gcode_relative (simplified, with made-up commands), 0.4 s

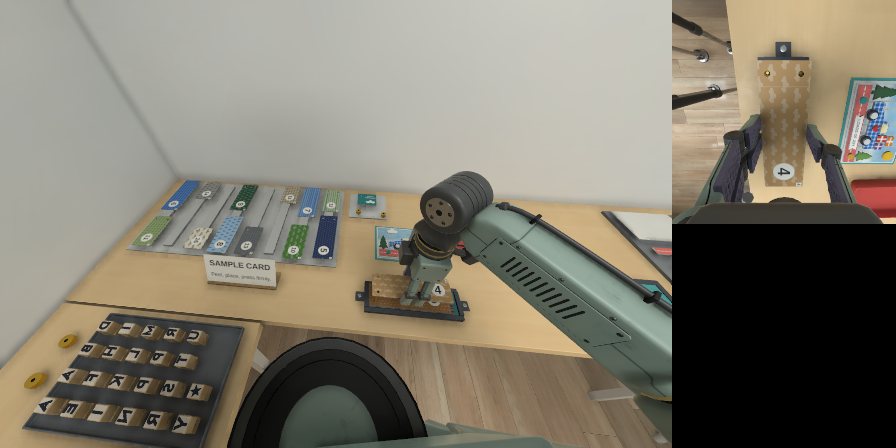R 454 -184 881, 1 0 -100, 99 -17 1, 55. Base. Head -4 48. Camera 235 -5 1333, 67 -5 -74, -7 -100 0

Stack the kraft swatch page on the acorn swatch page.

G91 G1 X0.2 Y0.7 Z-7.7 A0.0 B0.0 C0.0 S47.2
